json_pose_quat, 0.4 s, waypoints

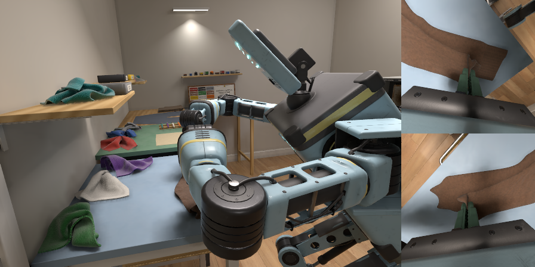R 527 -143 784, 1 -1 -100, 18 98 0, 3. L 466 123 783, 1 0 -100, -70 71 -1, 4. Base. Camera 394 734 1162, 11 -96 -25, -99 -10 -5
{"right": {"position": [0.527, -0.143, 0.784], "rotation": [0.005, 0.090, 0.996, -0.003], "gripper": 0.003}, "left": {"position": [0.466, 0.123, 0.783], "rotation": [0.004, -0.380, 0.925, -0.002], "gripper": 0.004}, "base": [0.000, 0.000, 0.000]}

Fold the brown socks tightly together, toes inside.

{"right": {"position": [0.506, -0.139, 0.778], "rotation": [0.004, 0.089, 0.996, -0.003], "gripper": 0.002}, "left": {"position": [0.451, 0.108, 0.779], "rotation": [0.003, -0.381, 0.925, -0.003], "gripper": 0.000}}
